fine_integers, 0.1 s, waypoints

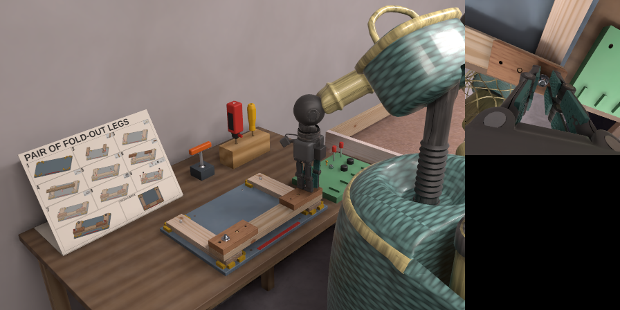R 585 -178 95, 0 0 -100, 31 -95 0, 19. Camera -418 644 862, 77 -44 -46, -52 -85 -5
58529,-17802,9537,31003,4888,26,1912

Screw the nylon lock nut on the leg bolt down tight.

58621,-17750,9460,27722,14729,48,1915
